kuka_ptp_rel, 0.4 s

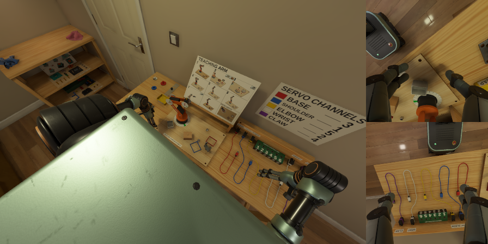R joints 5 0 107 0 -112 -90, 431 -232 223, 0 -1 -100, 0 100 -1, 126, tips 0 -75 146, 12 74 147, -12 74 147. L joints -18 48 77 59 -59 -139, 324 535 80, 11 -9 -99, 58 82 -1, 74, tips 0 46 145, 12 -45 146, -12 -45 146. Torso joints 945. Base. Camera 100 55 879, 38 34 -86, 66 -75 0

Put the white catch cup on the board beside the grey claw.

R: PTP_REL {A1 -0.69, A2 -2.79, A3 1.63, A4 -3.66, A5 -0.66, A6 -1.17}
L: PTP_REL {A1 0.27, A2 0.23, A3 -2.47, A4 2.23, A5 1.05, A6 -2.82}
L: GRIP(74.2)
SET_base({forward 13.2, left -47.2, turn_left -5.45})
